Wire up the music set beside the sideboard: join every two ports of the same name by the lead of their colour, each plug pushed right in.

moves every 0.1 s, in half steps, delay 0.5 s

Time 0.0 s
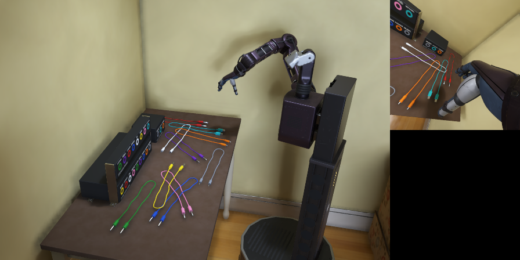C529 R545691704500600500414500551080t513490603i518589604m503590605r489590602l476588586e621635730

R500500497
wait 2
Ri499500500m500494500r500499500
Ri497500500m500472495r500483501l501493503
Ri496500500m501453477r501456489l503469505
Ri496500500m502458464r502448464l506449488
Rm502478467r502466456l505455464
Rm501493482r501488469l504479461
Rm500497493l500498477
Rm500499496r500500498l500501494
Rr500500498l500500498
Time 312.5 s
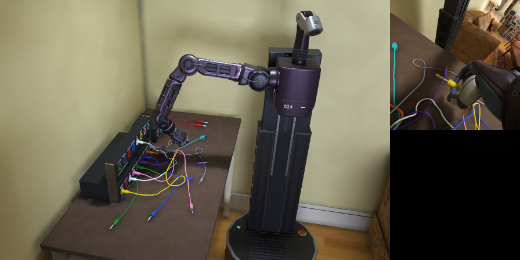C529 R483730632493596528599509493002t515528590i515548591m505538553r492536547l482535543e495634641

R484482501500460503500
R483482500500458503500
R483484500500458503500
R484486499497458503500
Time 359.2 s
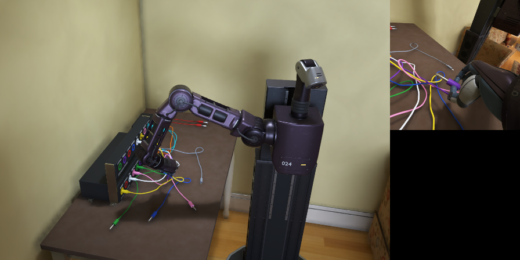C529 R472734582490591541597500524001t515530590i515550591m505537553r492536547l482535543e488640566

R476486498500458500500
R477484500500458500500
R477484500500458500500
R477484500501458501500
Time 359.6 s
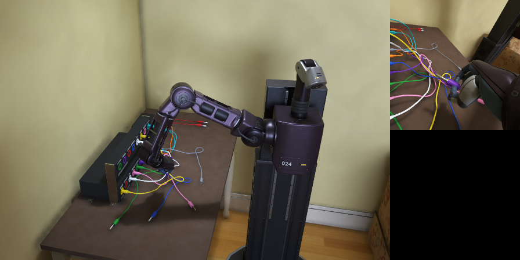C529 R467731581479591536586500551001t514530590i515550591m505537553r492536547l482535543e490637564

R476486498500460500500
R476486498500460500500
R475486500499460501500
R472486503499462501500
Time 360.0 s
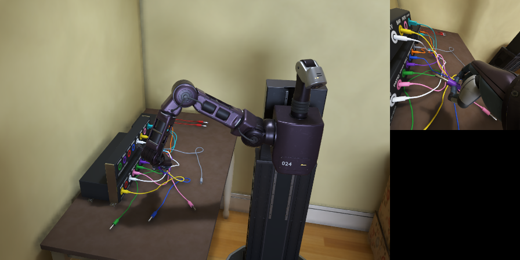C529 R462729581470591529569500573001t514530590i515550591m505537553r492536547l482535543e491634562

R466488503500466500500
R453492507500472500500
R442496510500480500500
R443500511500488500500
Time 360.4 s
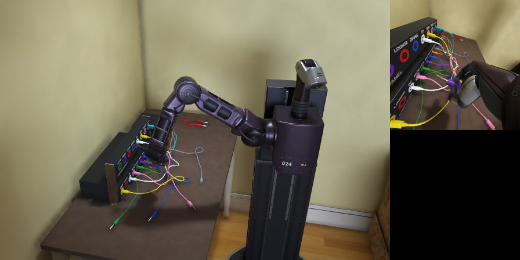C529 R456726581463591520546500589001t514530590i515550591m505537553r492536547l482535543e494630560

R453502510
R472500506500500503500
hold
hold
